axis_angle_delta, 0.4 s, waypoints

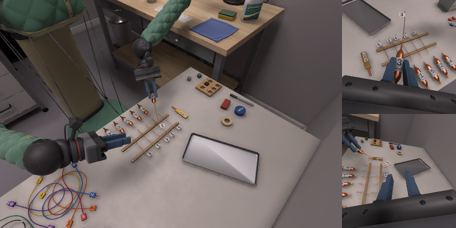R 747 -217 217, 36 86 -36, 88 -18 45, 28. L 628 42 124, 60 -46 -65, -66 -74 -8, 18. Camera 1058 -369 717, -39 49 -78, 79 61 -2

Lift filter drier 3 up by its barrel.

right position: -1.5 4.3 -1.0; rotation: -0.46 -0.17 0.87 13.9
left position: 3.5 -1.5 1.4; rotation: 0.10 -0.05 -0.99 16.8; gripper: 0.1
